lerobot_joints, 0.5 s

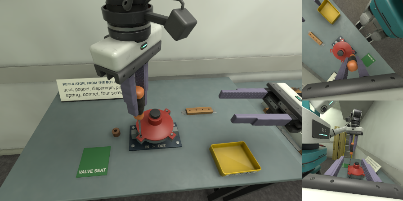R joints 5 66 -5 105 155 -74 97, 374 -201 240, 0 100 0, 100 0 0, 71. L joints 119 20 -92 102 -62 92 -38, 369 33 248, 1 0 -100, -86 50 0, 29. Torso joints 369. Base. Head 0 46. Camera 150 0 489, 70 0 -72, 0 -100 0
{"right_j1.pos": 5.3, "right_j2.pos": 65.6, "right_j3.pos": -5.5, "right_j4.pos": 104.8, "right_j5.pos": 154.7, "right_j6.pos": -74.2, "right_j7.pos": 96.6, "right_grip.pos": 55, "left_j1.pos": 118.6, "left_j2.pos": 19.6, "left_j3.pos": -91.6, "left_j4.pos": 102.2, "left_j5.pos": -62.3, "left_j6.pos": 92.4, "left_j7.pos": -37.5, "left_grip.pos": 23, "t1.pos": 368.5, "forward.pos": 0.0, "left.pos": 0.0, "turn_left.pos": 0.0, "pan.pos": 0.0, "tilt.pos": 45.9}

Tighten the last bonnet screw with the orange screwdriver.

{"right_j1.pos": 5.4, "right_j2.pos": 65.6, "right_j3.pos": -5.6, "right_j4.pos": 104.7, "right_j5.pos": 154.6, "right_j6.pos": -74.3, "right_j7.pos": 96.6, "right_grip.pos": 55, "left_j1.pos": 110.6, "left_j2.pos": 19.3, "left_j3.pos": -83.1, "left_j4.pos": 102.4, "left_j5.pos": -67.9, "left_j6.pos": 98.7, "left_j7.pos": -101.6, "left_grip.pos": 0, "t1.pos": 368.8, "forward.pos": 0.0, "left.pos": 0.0, "turn_left.pos": 0.0, "pan.pos": -0.2, "tilt.pos": 45.8}
